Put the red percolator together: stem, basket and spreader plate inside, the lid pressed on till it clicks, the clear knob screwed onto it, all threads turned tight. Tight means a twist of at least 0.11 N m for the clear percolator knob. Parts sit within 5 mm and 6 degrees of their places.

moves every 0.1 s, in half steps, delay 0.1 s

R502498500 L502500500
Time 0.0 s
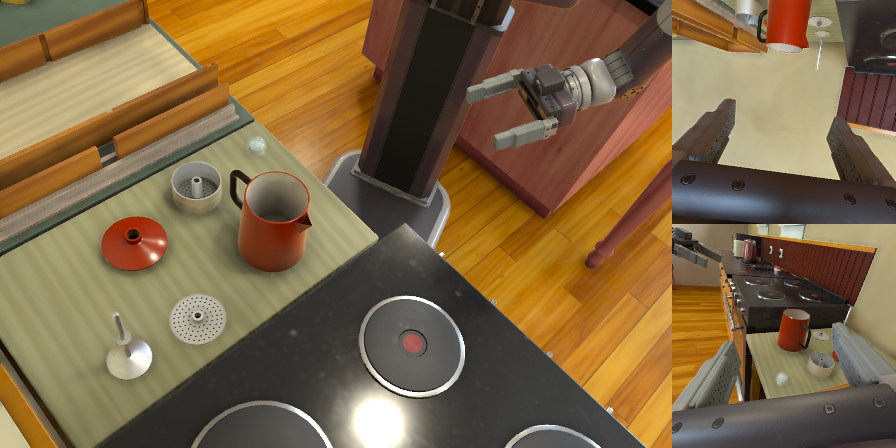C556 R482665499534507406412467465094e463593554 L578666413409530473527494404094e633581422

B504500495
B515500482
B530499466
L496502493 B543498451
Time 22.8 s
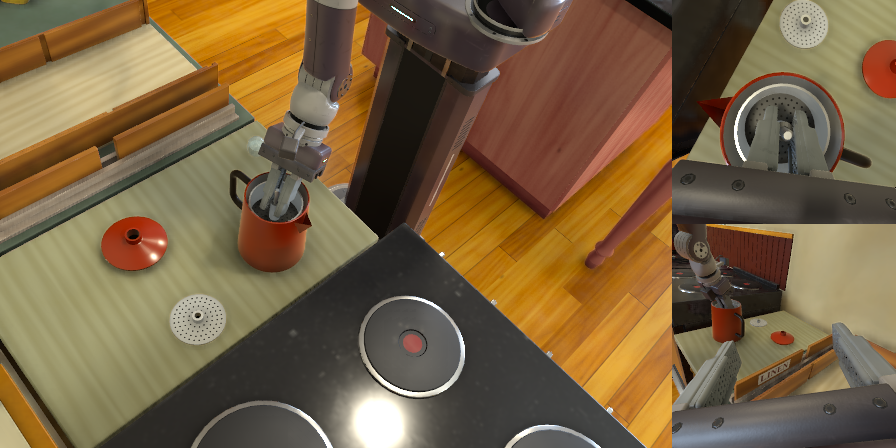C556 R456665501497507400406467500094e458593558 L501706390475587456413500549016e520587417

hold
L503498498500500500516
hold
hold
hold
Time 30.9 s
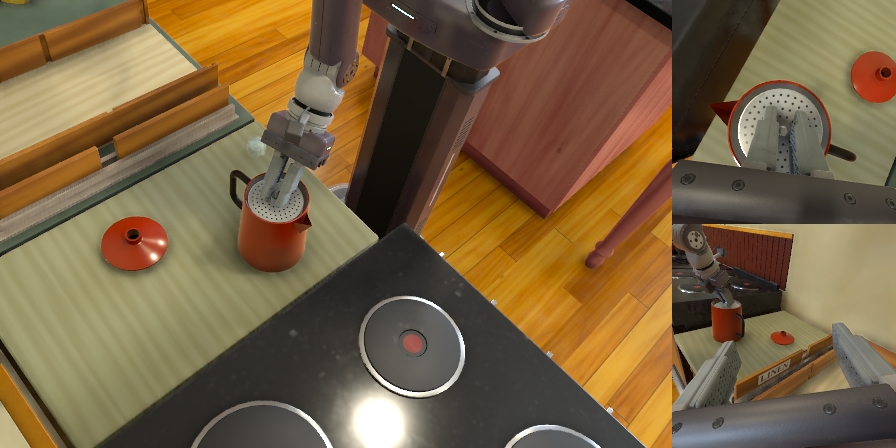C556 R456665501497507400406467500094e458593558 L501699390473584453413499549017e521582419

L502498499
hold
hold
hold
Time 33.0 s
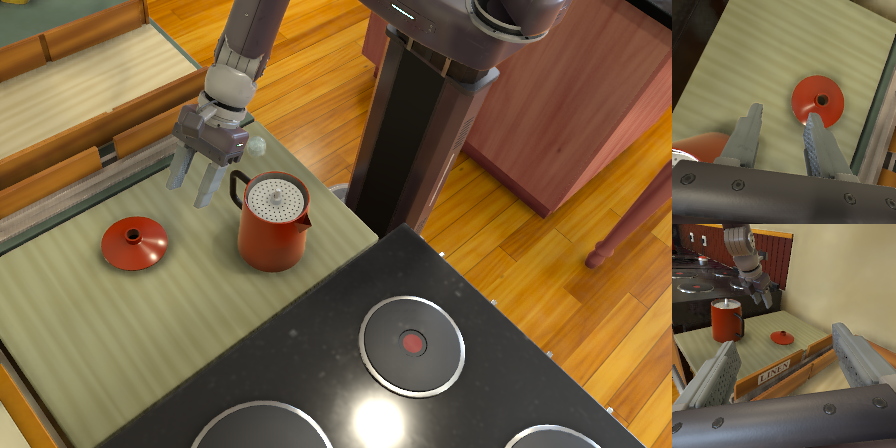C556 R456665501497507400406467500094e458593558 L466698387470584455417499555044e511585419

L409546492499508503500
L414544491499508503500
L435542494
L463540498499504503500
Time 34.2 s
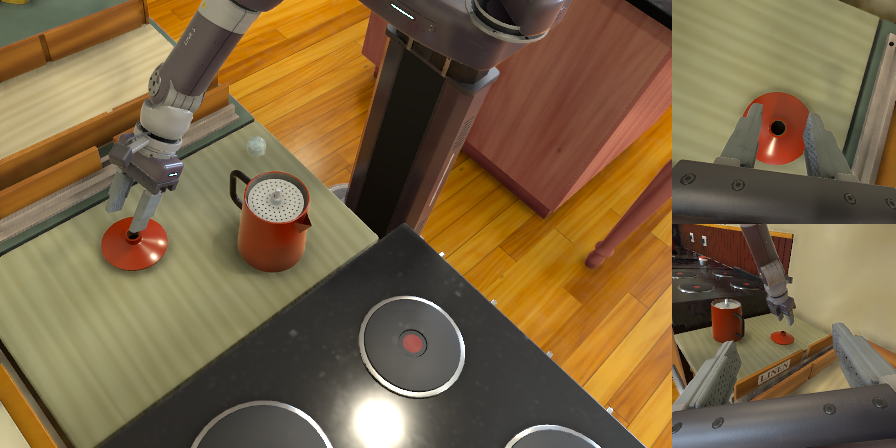C556 R456665501498507400406467500094e458593558 L443714385467584457420499561044e503609419

L501550497
L502554499
L503544501
L503528501
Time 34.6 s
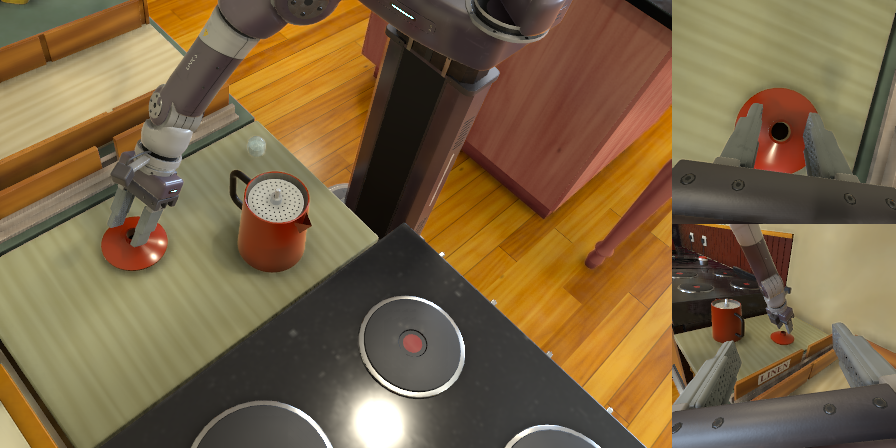C556 R456665501497507400406467500094e458593558 L443724384467584457420500560044e504620419

L503512501
hold
hold
L503498501500500500460
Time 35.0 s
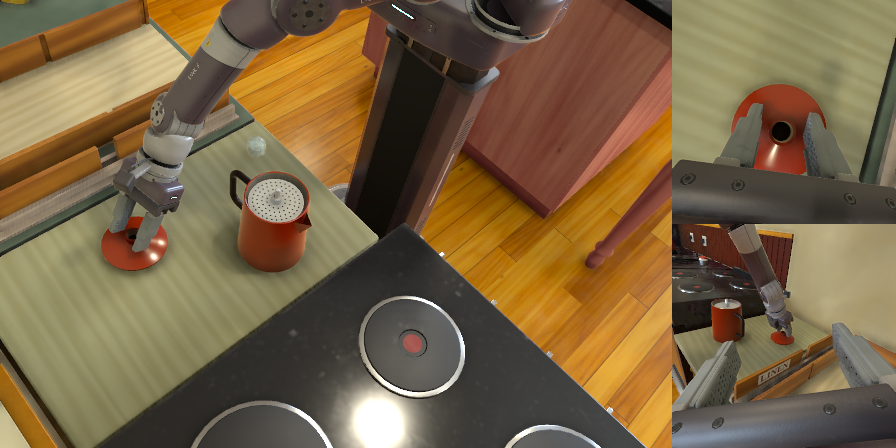C556 R456665501497507400406467500094e458593558 L443727384467584457420500560044e504625419

L503498501500500500460
L503498501500500500474
hold
L503494501
L506478501
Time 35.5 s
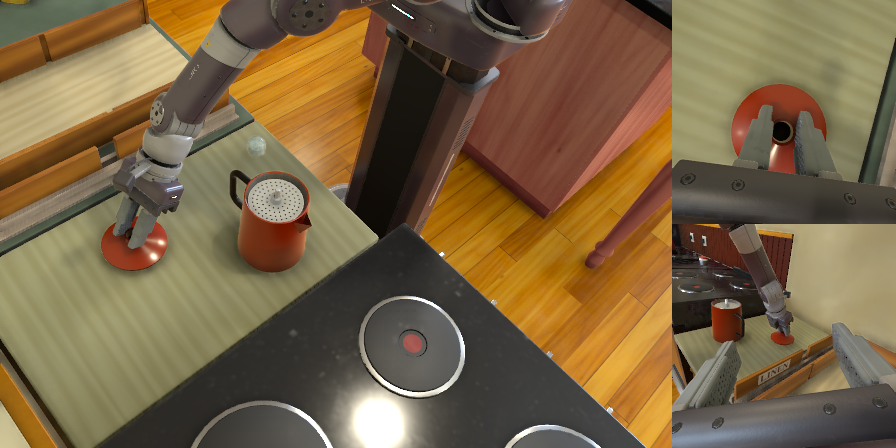C556 R456665501498507400406467500094e458593558 L443727384467584457420500560025e504625419

L510456501
L527434502
L547418503500498500500
L563410505500494500500
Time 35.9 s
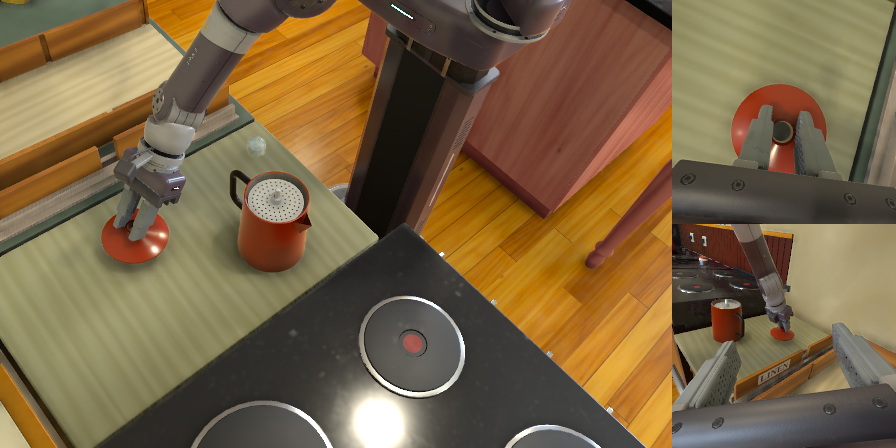C556 R456665501498507400406467500094e458593558 L445719384467584457421499561025e504615419

L573410506
L577414505499494498500
L577416505499494498500
L575414506500492500500
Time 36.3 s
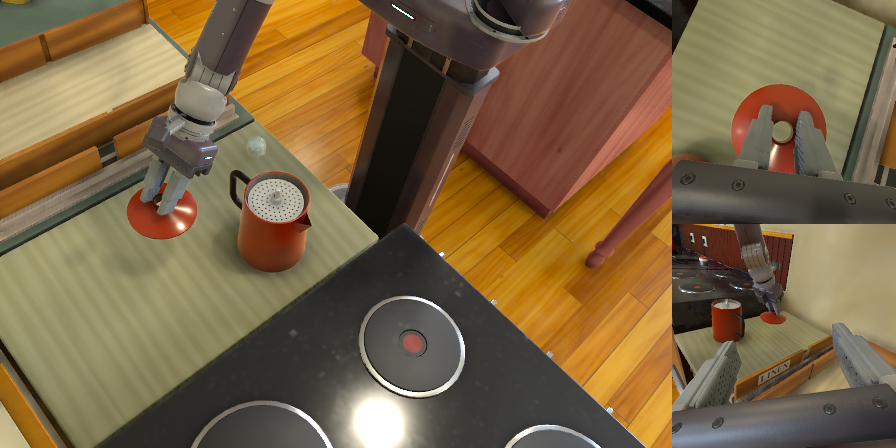C556 R456665501498507400406467500094e458593558 L458701386467584456419499558025e508592419

L575416506
Re502500499 L583426506501494497500e542414506
L593436507501492497500e548424507
L601458509499492498500e548444507
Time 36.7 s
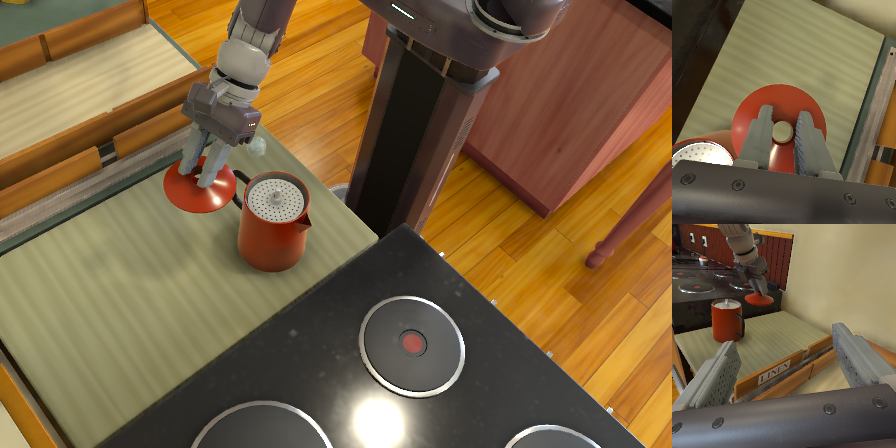C556 R456665501498507400406467500094e458593558 L474684387469584455417499555025e518572420

L608480509499494498500e541466505
Re498500501 L600512507500494500500e528496499
L585538507500494500500
L553548504
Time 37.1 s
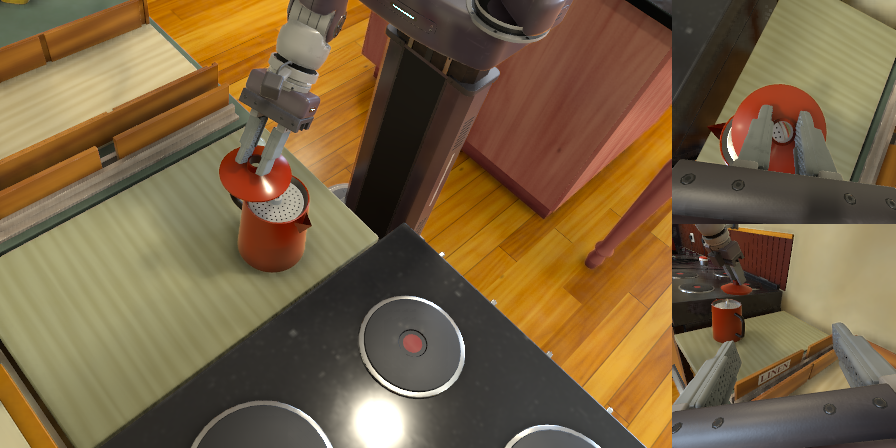C556 R456665501498507400406467500094e458593558 L494679389471584453414499551025e527565421

L523540502
L507526500
L504508500500498500500
hold
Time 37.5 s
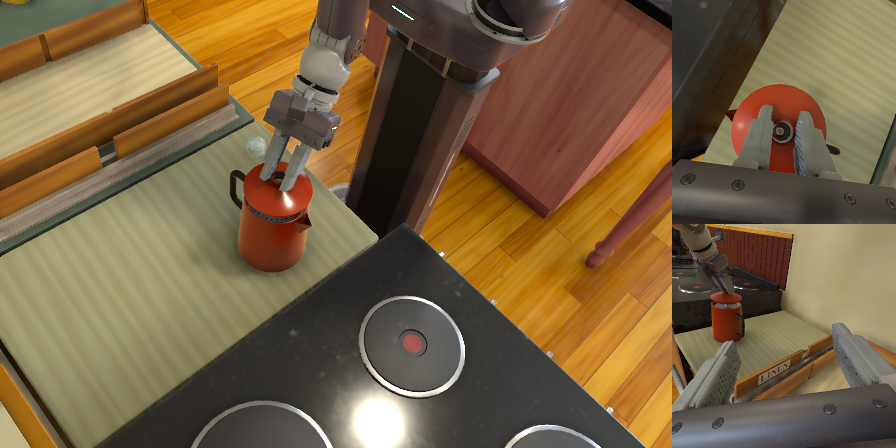C556 R456665501497507400406467500094e458593558 L501688390472584453413499550025e525572420

hold
hold
L500502500
L501508502503500501500
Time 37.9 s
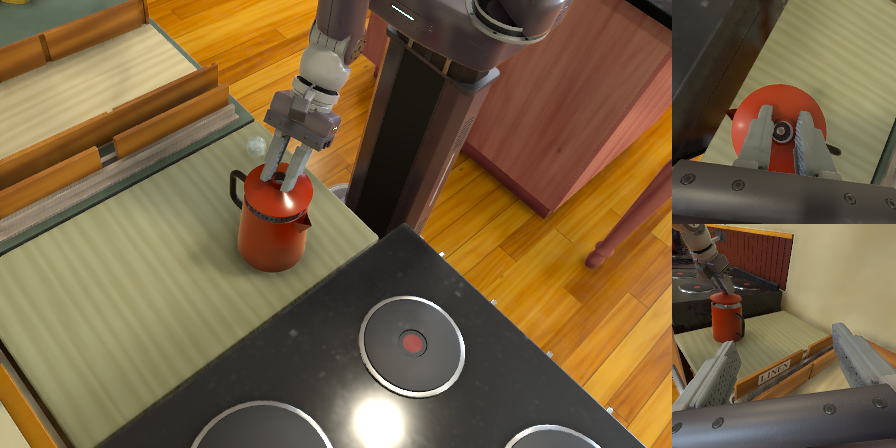C556 R456665501498507400406467500094e458593558 L501688390472583452413499549025e525572420

L503510501
L503510501
L503510501
L503510501
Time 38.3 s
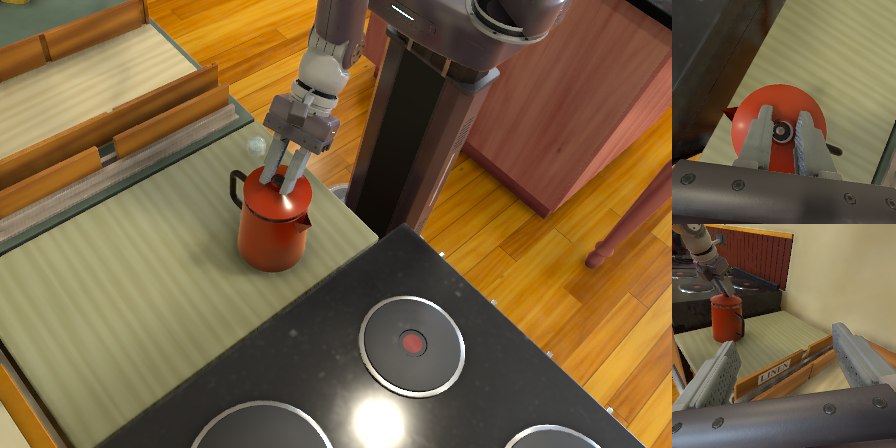C556 R456665501498507400406467500094e458593558 L501690390472584453413499549025e525574419

L502510499
L502510499
L503510501
L503510501
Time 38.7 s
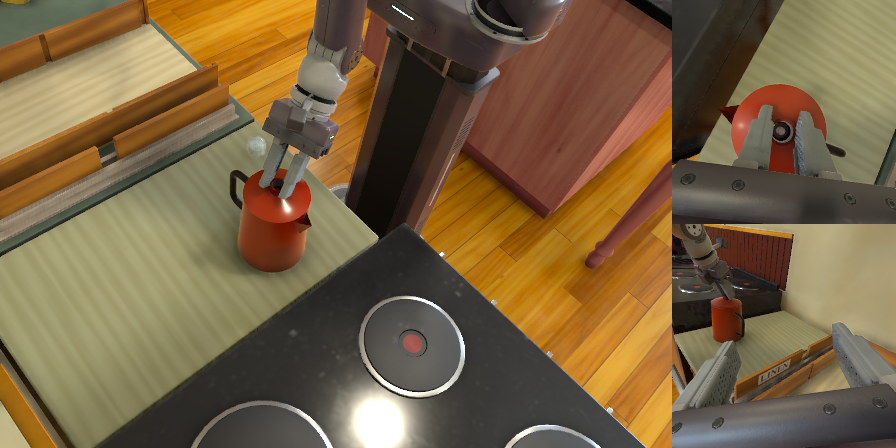C556 R456665501497507400406467500094e458593558 L501693390472584453413498549025e524576419

L503512501
L504518500
L504522500
L504526500
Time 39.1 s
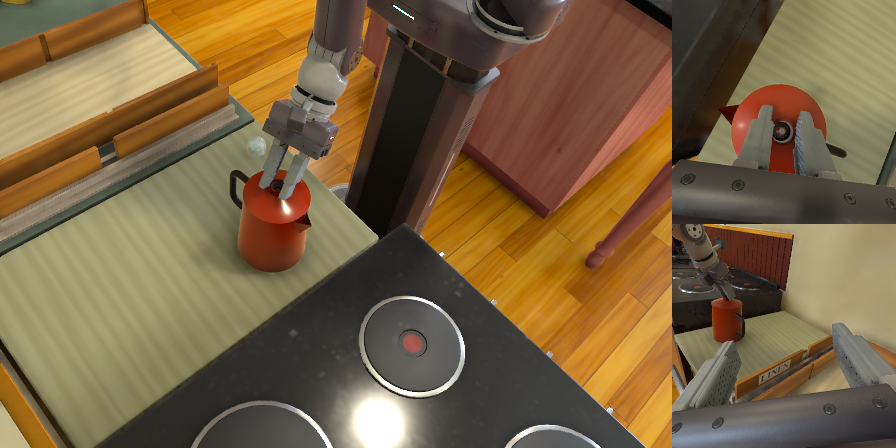C556 R456665501498507400406467500094e458593558 L501693390472583452413499549025e523577419

L504530500
L500500496500500500500
L501500497503500498500
hold
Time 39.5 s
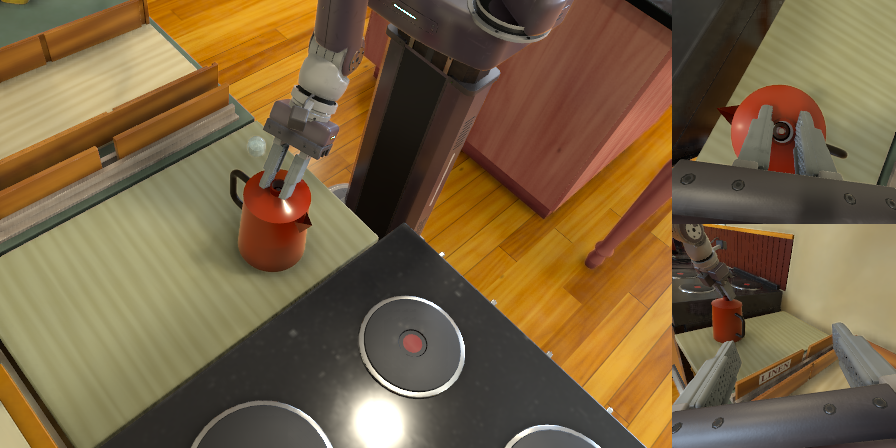C556 R457666501497507400406467500094e458593558 L501693391471583452413499549025e523577420

hold
hold
hold
hold
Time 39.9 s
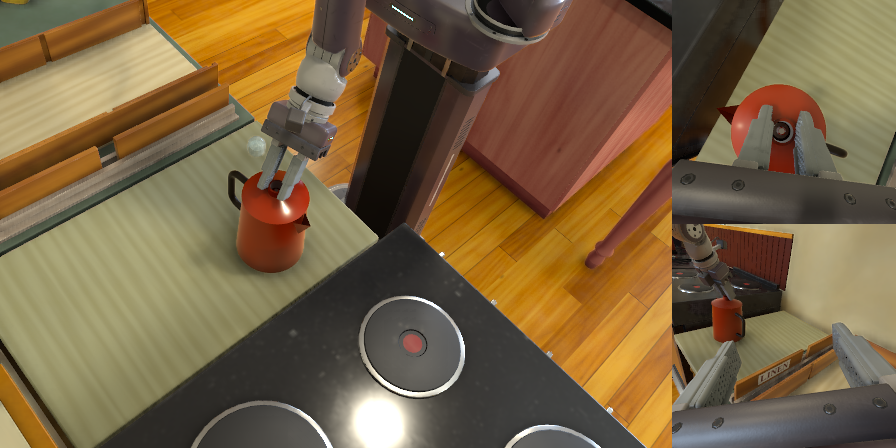C556 R456665501498507400406467500094e458593558 L500693390472583453413499549025e523577419

L504500500500500500518
L506502501502500499500
hold
hold
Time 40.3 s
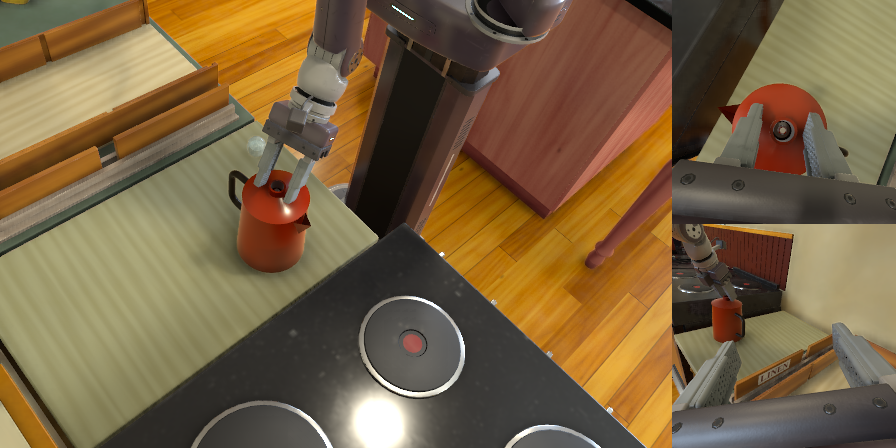C556 R456665501498507400406467500094e458593558 L501694390472584453413499549043e523577419

L502498499
L503486501
L501468502501498502500
Re498500501 L501468502e520470509
Re497500502 Le530488509
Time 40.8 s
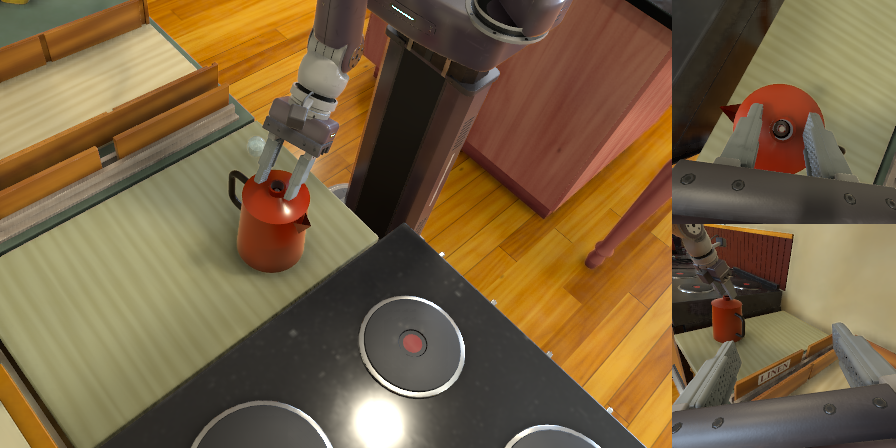C556 R456665501498507400406467500094e458593558 L501691390472584453413498549043e525574420

Re497502502 L502496499e536504512
Re497502502 Le541508512
Re499502503 Le542508513
Re498502501 Le539510513
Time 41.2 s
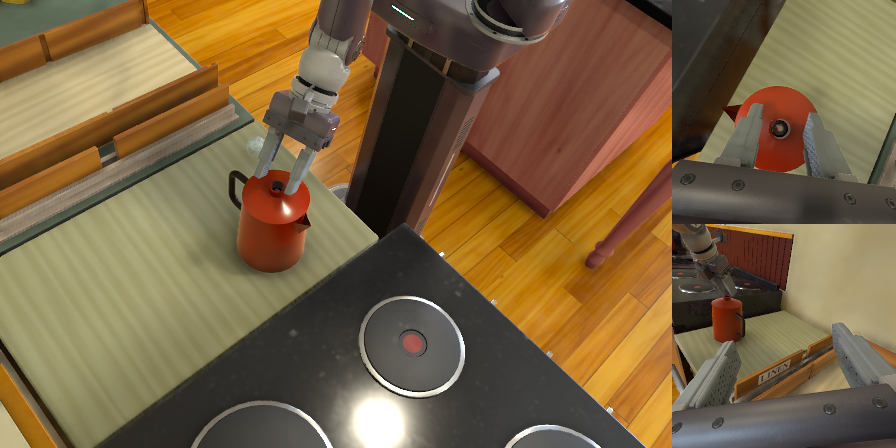C556 R456665501498507400406467500094e457593559 L501689390472584453413498548043e532573422

Re501502502 Le539512513
Re501500502 L503498501500500500515e536510512
L500488514504490500500e520496516
Re500500500 L496476534510478501500e494474520
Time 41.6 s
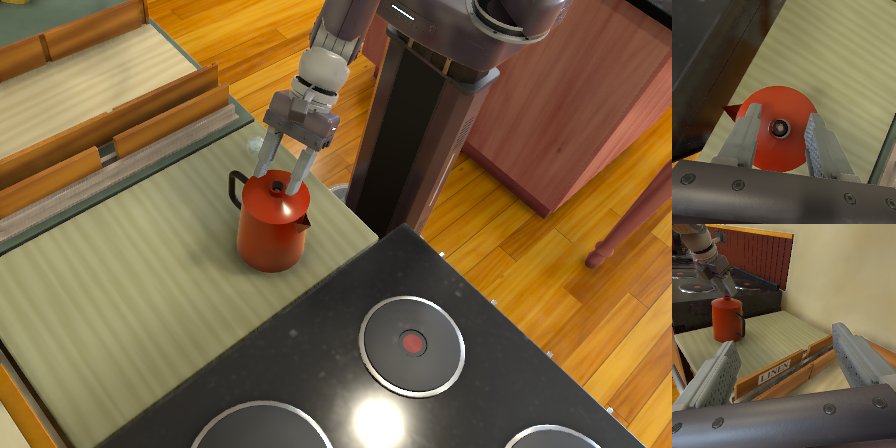C556 R456665501498507400406467500094e457593559 L501689391472584453413498548058e540576425

Re499502498 L494482547514472503500e475472523
L496496553516468502500
L495508551516466502500
L495516551516466502500
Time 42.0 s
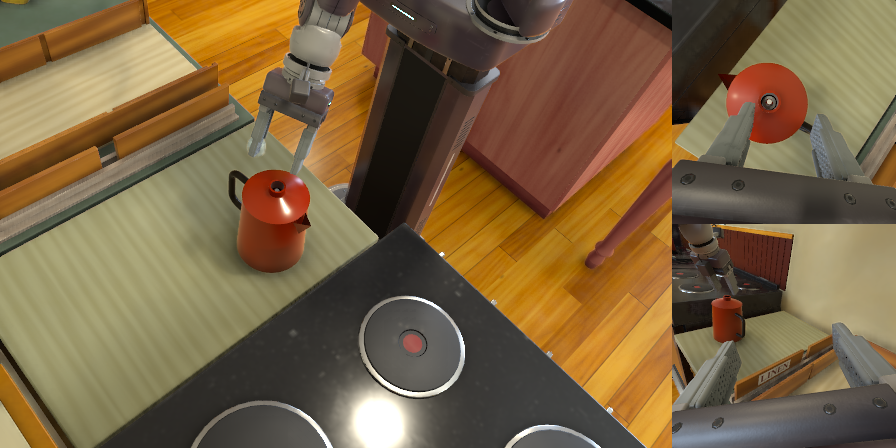C556 R456665501498507400406467500094e457593559 L500686400480588456405493531058e537571429

L496522550516466502500
L497528547516466502500
L496532545517466504500
L496532545517466504500
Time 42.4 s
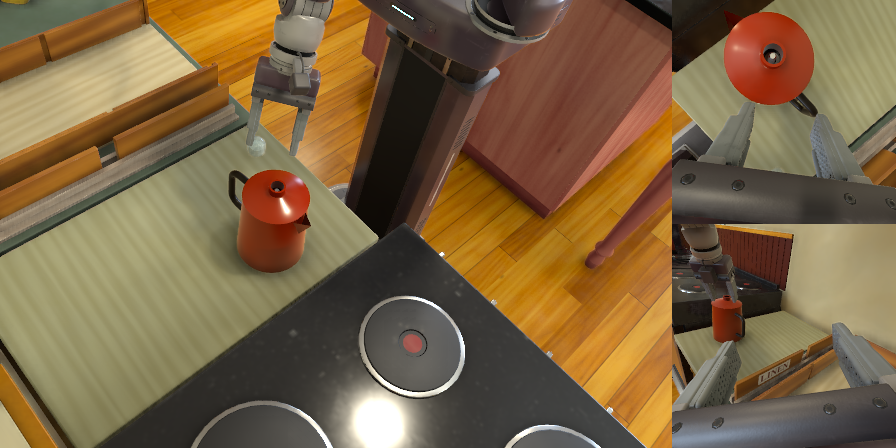C556 R456665501497507400406467500094e457593559 L498690410489592462401490505058e529573434

L496532545516468502500
L497532547516468502500
L497532547517466504500
L496530545517466504500
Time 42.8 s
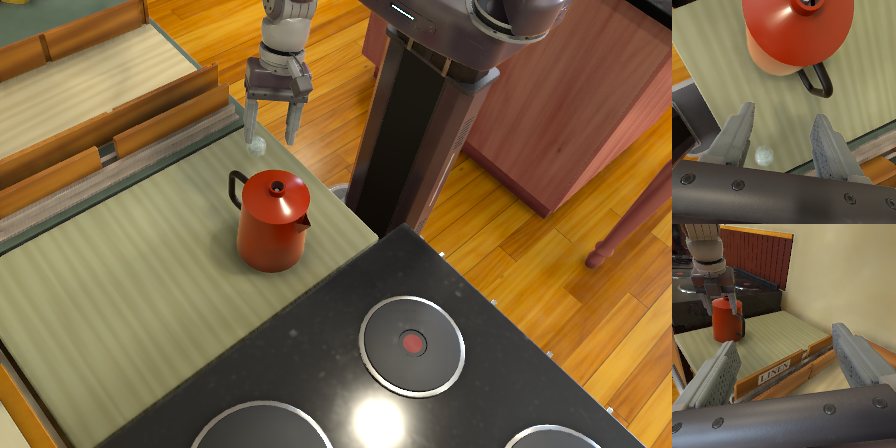C556 R456665501497507400406467500094e457593559 L497697420495595470403489479058e523578437

L496530545516468502500
L494532547516468502500
L494532547517468504500
L494530547517466504500
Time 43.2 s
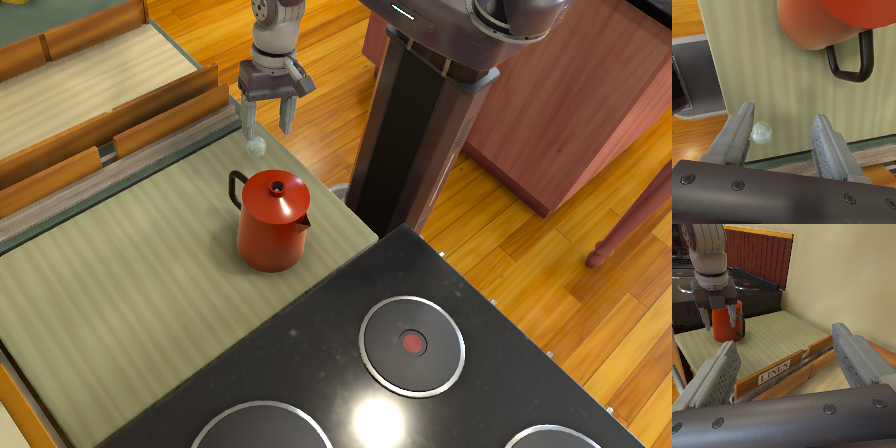C556 R456665501497507400406467500094e457593559 L496704431500598481411491455058e517582441

L494530547515466505500
L494532547515466505500
L496532545516468502500
L495532541516470502500
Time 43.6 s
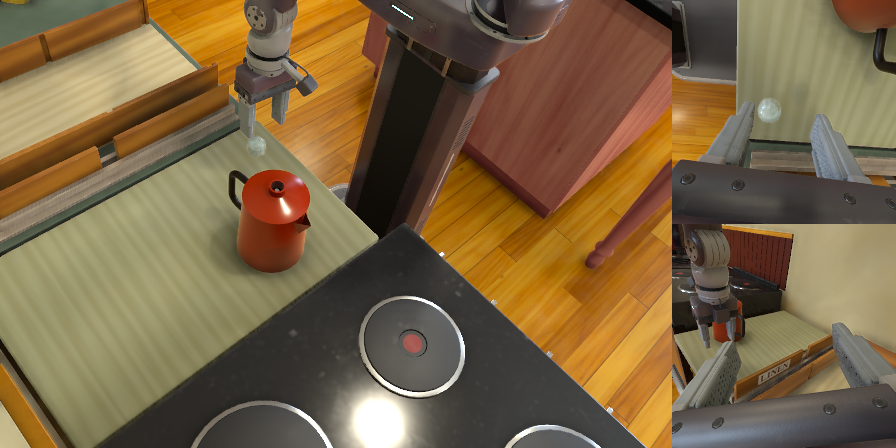C556 R456665501497507400406467500094e457593559 L494711441501600491426495433058e513588444

L498530527514476503500
L500528512509484503500
L502520503504492502500
hold
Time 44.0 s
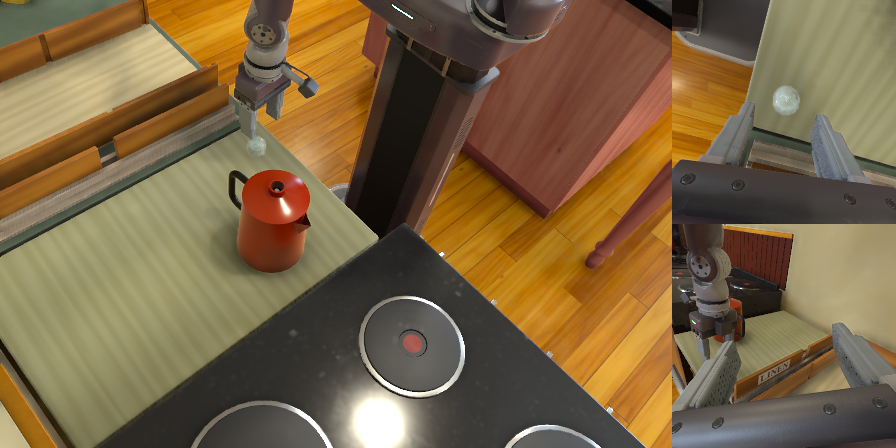C556 R456665501497507400406467500094e457593559 L493718447500600500439500421058e508593445

hold
hold
L498516497500498500500
L497536495
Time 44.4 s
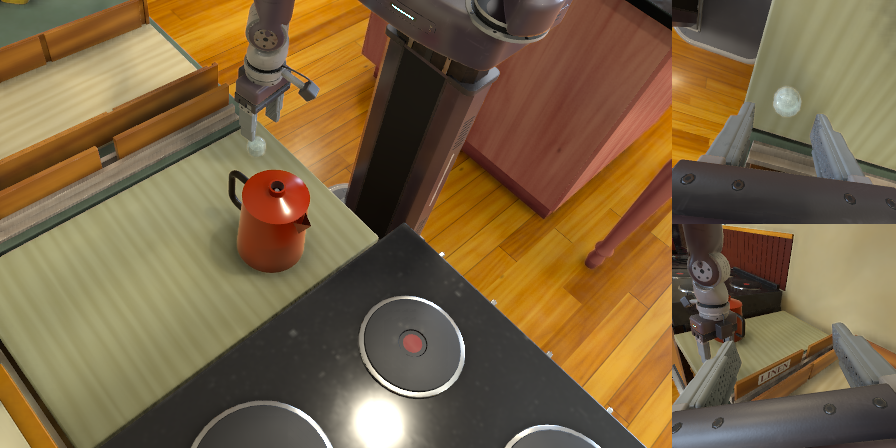C556 R456665501498507400406467500094e457593559 L493719447500600501440500420058e508594445

L500552496
L502554499
L502544499
L502528499
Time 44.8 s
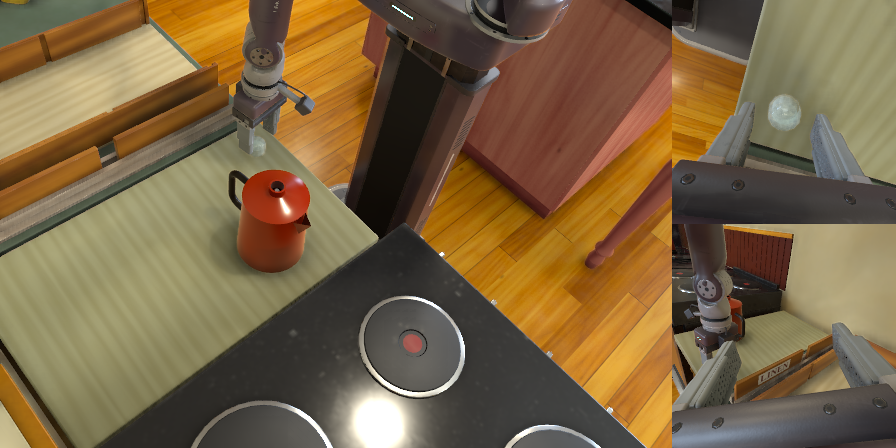C556 R456665501497507400406467500094e457593559 L492729447500600500440501420058e507604445

L502512499
hold
hold
L503498501500500500460
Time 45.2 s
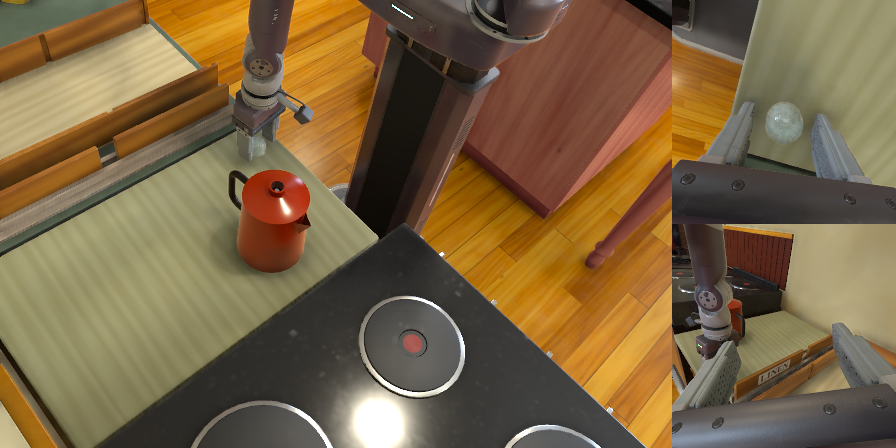C556 R456665501498507400406467500094e457593559 L492733447500600500440500420058e507608445

L503500501500500500460
L502500499500500500460
L502500499500500500490
L502496499501500502490
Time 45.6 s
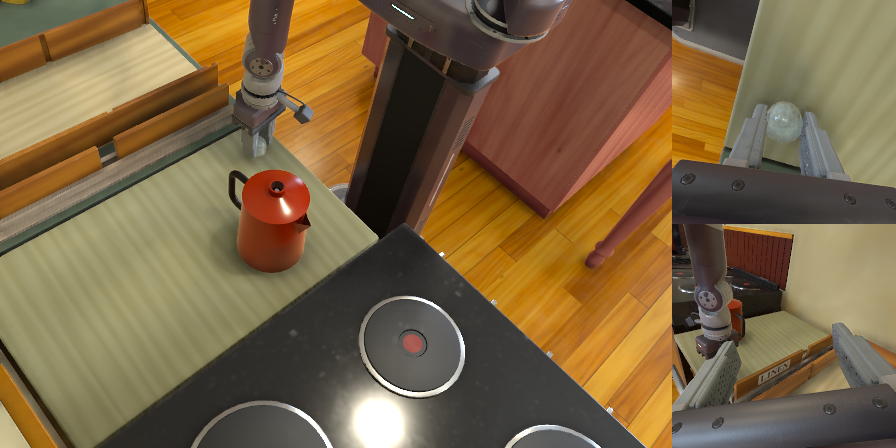C556 R456665501498507400406467500094e457593559 L492733447500600500440500420035e507608445

L503478498499498503490
L501460494498496501500
L505448485500484500500
L507446474500472500500
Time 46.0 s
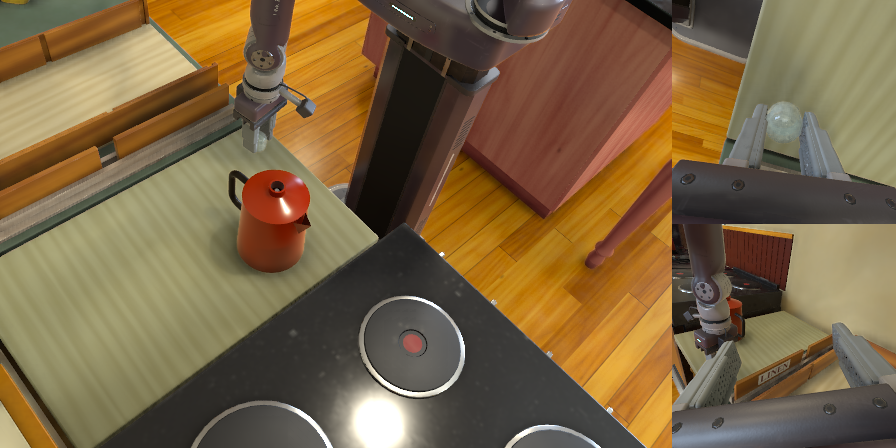C556 R456665501498507400406467500094e457593559 L492727446499600500443499418035e507604445

L508452469500464500500
L508460464499462498500
L508462464500462500500
L508462464500462500500
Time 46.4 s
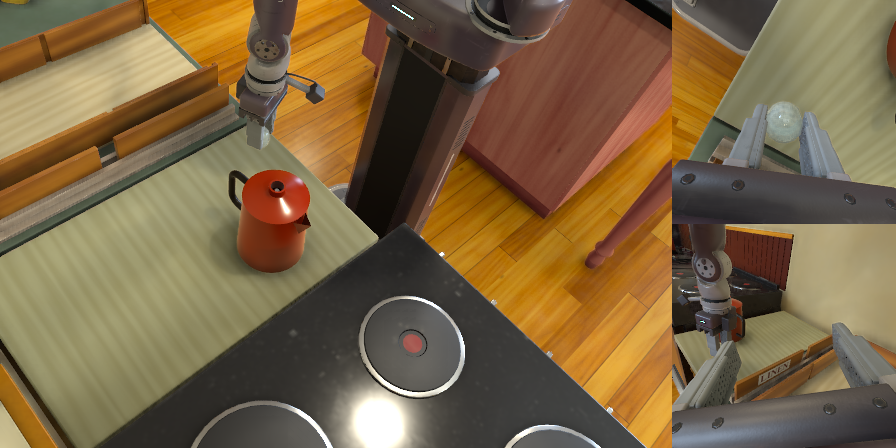C556 R456665501498507400406467500094e457593559 L493717439499600500466499406035e508594440

L506464465500462500500
L506464465502462499500
L509464466502462499500
L508464464500462500500
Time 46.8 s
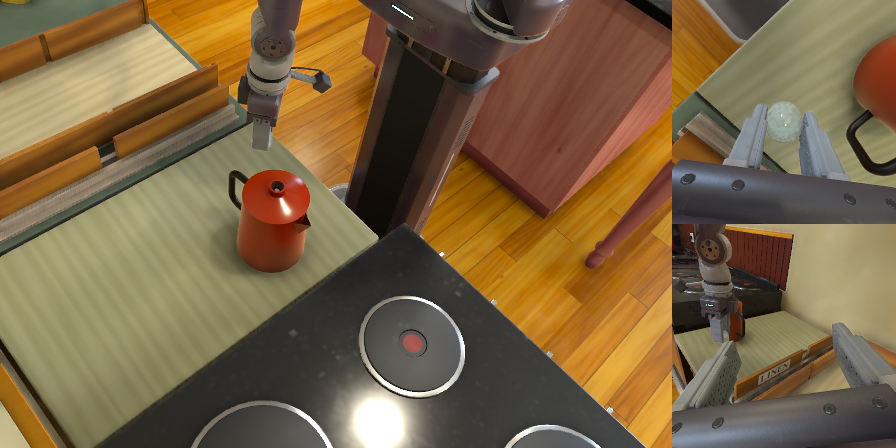C556 R456665501498507400406467500094e457593559 L495710432499600500494500400035e510586433

L509464466500462500500
L509462466500462500500
L506462465500462500500
L508464464500460500500
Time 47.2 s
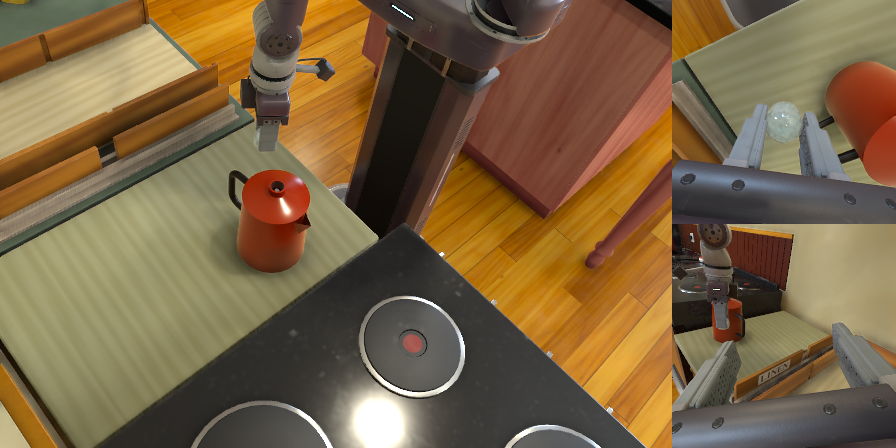C556 R456665501498507400406467500094e457593559 L496702425499600500522500402035e513579428

L508464464500460500500
L509464466500462500500
L509464466500462500500
L509464466500462500500
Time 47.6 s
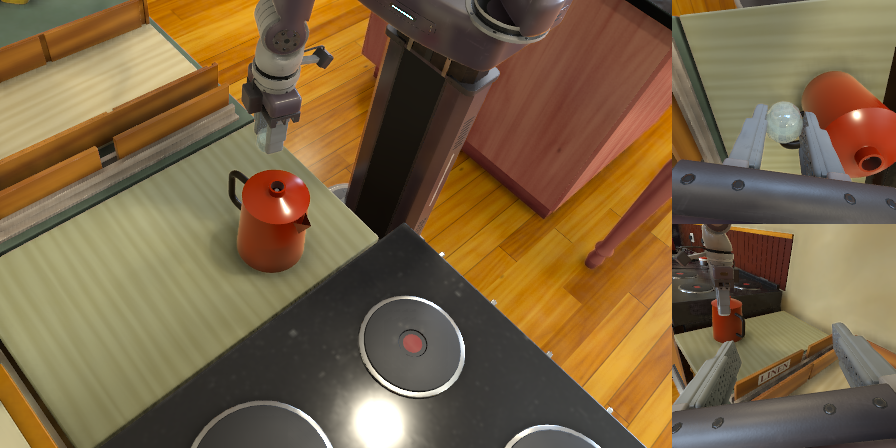C556 R456665501498507400406467500094e457593559 L497695417498600500549501413035e517572422

L508462464502462499500
L508464464502462499500
L508466464499462498500
L508470461499462498500
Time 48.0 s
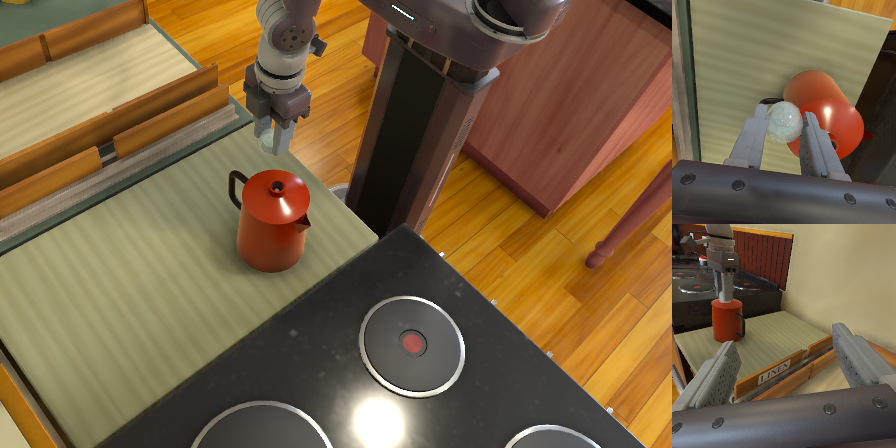C556 R456665501498507400406467500094e457593559 L499687410499600501571501430035e522566418

L509476459500462500500
L511484457500462500500
L511492455500462500500
L510496453500462500500
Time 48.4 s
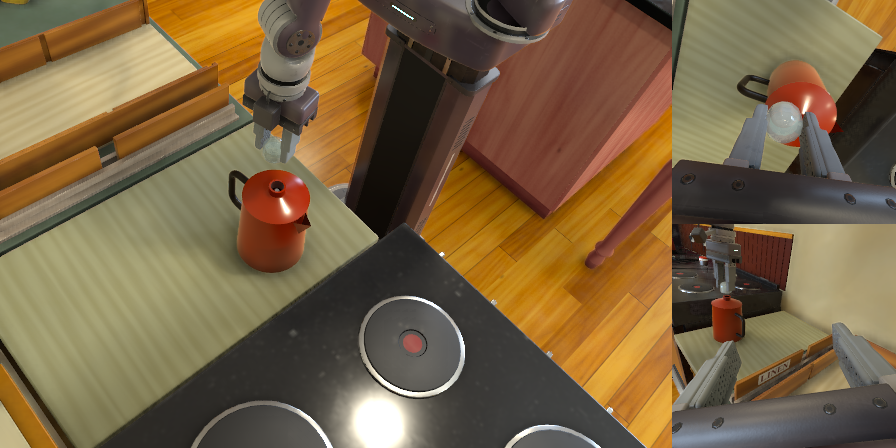C556 R456665501498507400406467500094e457593559 L500683401499600500588501453035e526562413

L510504456500462500500
L509510463498466501500
L506518477498472501500
L503520491500480500500
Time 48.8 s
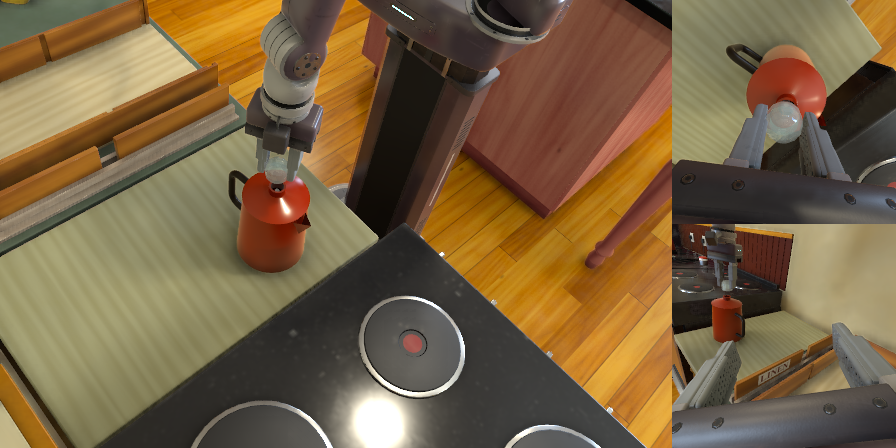C556 R456665501498507400406467500094e457593559 L502684393499600500597501477035e528564407

L503514498500490500500
hold
hold
hold
